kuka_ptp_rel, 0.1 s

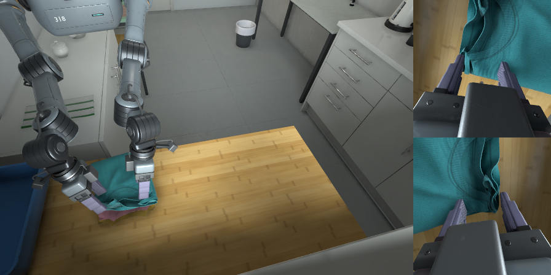R joints 58 -18 7 39 23 -79 -107, 736 -55 974, 25 24 -94, 97 1 26, 60. L joints 58 -18 9 40 30 -79 -114, 736 67 974, 25 -24 -94, -97 0 -26, 60. Torso joints 468. Base. Camera 1095 124 1600, -59 24 -77, 35 94 3

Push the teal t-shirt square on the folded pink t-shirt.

R: PTP_REL {A1 -0.32, A2 -0.06, A3 -0.33, A4 0.60, A5 -0.08, A6 0.63, A7 -0.14}
R: GRIP(67.9)
L: PTP_REL {A1 0.01, A2 -0.06, A3 0.00, A4 0.02, A5 -0.30, A6 0.82, A7 0.04}
L: GRIP(67.7)
